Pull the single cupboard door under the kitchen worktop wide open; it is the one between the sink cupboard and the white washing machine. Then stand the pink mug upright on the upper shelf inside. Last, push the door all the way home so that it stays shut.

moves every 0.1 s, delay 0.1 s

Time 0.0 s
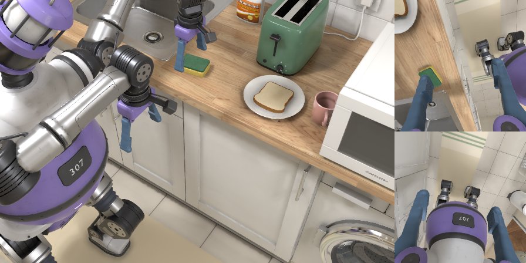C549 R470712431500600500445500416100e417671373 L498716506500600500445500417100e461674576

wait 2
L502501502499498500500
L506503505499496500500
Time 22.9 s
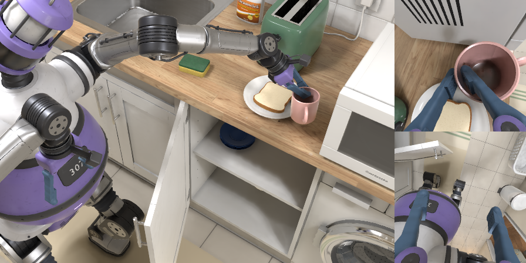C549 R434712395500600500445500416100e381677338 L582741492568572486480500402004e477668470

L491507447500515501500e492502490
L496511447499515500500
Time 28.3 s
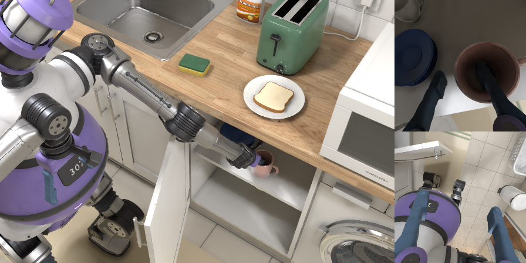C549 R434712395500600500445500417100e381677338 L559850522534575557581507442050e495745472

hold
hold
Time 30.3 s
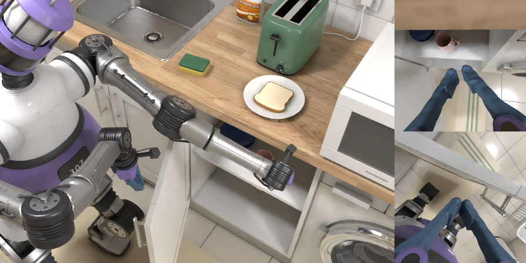C549 R464787443524597500502500400000e431706371 L568794461516581556596500473008e489722457

R531521508501494492500 L496463466488501504500
R538508499501496492500 L493463465487503504500
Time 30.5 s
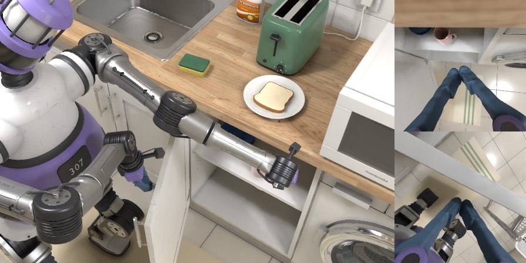C549 R470793446529596502507500400000e433709374 L568785453514586548596500472000e488717457

R543501495501495489500 L490461467486505505500
R548500495502493486500 L487462469485506506500e486468493
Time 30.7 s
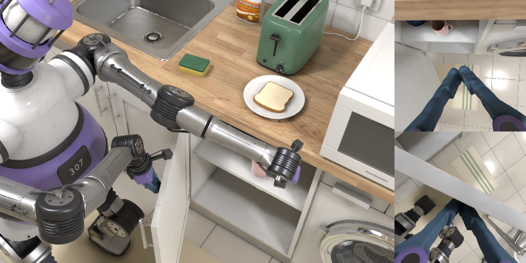C549 R480793445536593504511500401000e433711374 L566777446513591538595500468000e486709456

R549499496502492485500 L485464472485506506500e487468495
R548498498502493484500 L484466476486507506500e488468498
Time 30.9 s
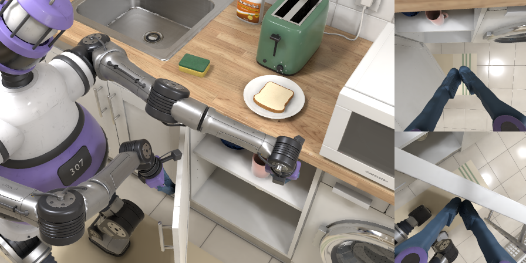C549 R490793445546588508517500401000e433713374 L562769439511596527593500464000e483702454

R548498501503493484500 L486472482488506505500e491473500
R548498504503493484500 L489481487491505504500
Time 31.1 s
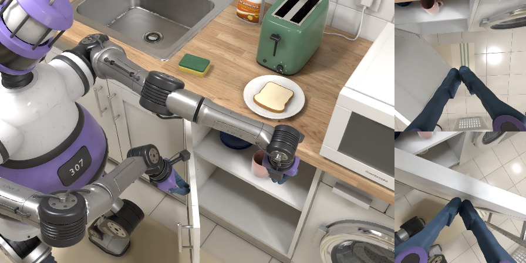C549 R501793445555582513523500403000e434715374 L559762435508598517591499459000e480696454

R548497506504494484500 L494491493496503503500
R546497508504494485500
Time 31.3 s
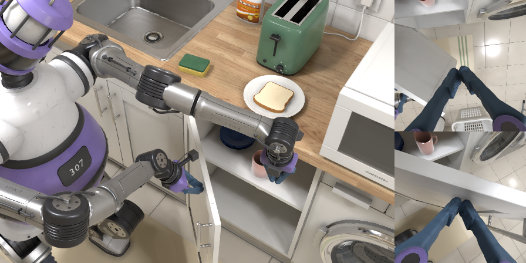C549 R511792447564575518527500404000e435719376 L558759433507599513590499457000e480694454

R545498510504494485500 L500500500
R543498512505495485500
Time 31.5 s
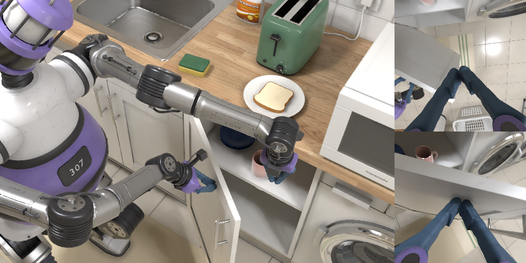C549 R521792450570567524532500405000e436724379 L558759433506599513590500457000e480694454

R537497512505495486500
R531498511504496488500
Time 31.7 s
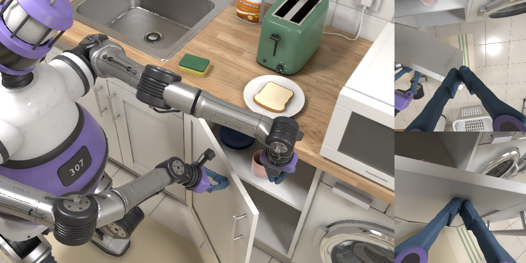C549 R529792453576559529536500407000e436729383 L558759433506599513590500457000e480694454

R524498509503497490500
R518498508503498493500
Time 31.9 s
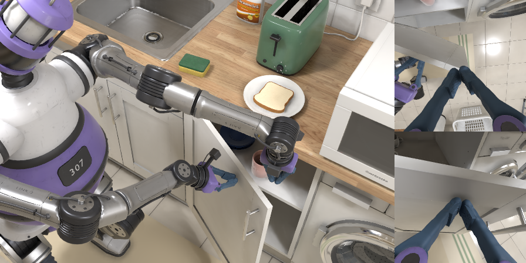C549 R534792455578554532538500407000e436732385 L558759433506599513590500457000e480694454

R510499504
R503500501501500498500
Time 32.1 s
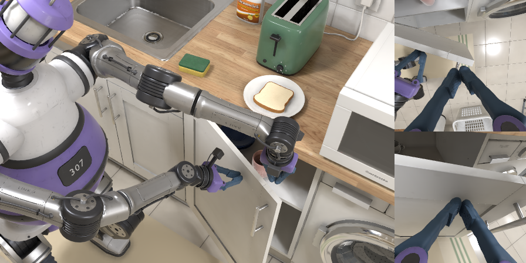C549 R537791456580550534539500408000e436735389 L558759433506599513590500457000e480694454

hold
hold
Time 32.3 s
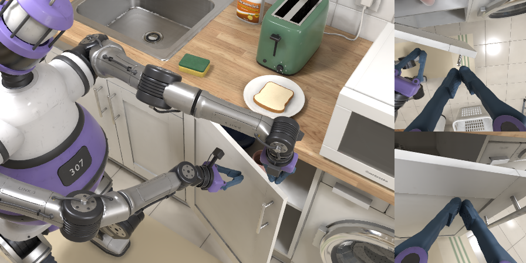C549 R537791456580549534539500408000e436737388 L558759433506599513590500457000e480694454

hold
hold
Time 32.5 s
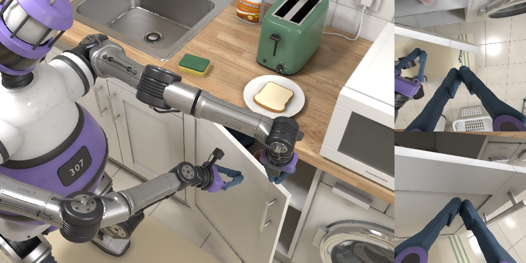C549 R537791456580549534539500408000e436737388 L558759433506599513590500457000e480694454

hold
R490498490500503502500 L498516504498503501500
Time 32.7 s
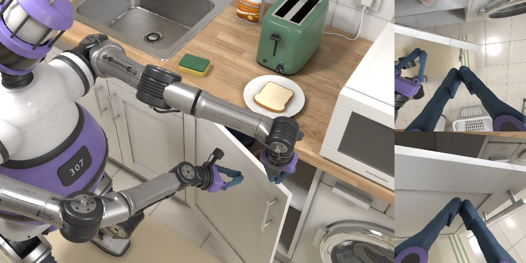C549 R537791456581549534539500408000e436737388 L558759433506599513590500457000e480694454

R478496480499505503500 L496532508497507501500
R472495475499506503500 L494542509497509501500
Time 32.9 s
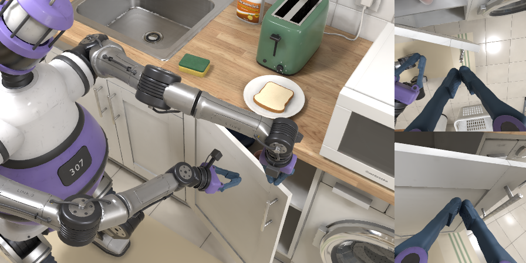C549 R533791452581551531535500406000e435736382 L557767434506599510588500452000e479694453

R469495473500507504520 L494546511497510502500
R468495472499508504500 L494548513498512502500
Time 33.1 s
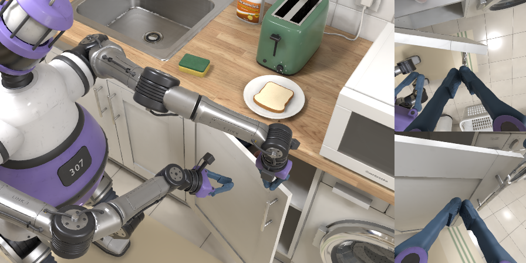C549 R528790447581552527531501405000e433735378 L555774436505600508585500447000e479695453

R468495472499508504540 L496544512498512501500
R468495472499507504500 L500532511500509499500
